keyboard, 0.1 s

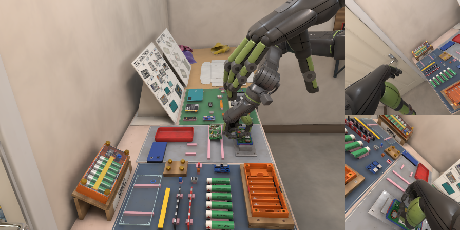R 185 494 843, 10 99 0, -99 10 11, 0, tips 17 36 106, 19 56 108, 6 44 68, -10 41 61, -21 40 55. L 139 154 411, 0 100 0, 99 0 -12, 96, tips 15 12 123, 21 -106 124, 4 -106 125, -13 -107 122, -28 -104 102. Base. Camera 1368, -3 42 91, 100 7 0

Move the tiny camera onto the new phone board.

R> d3 f1 s2
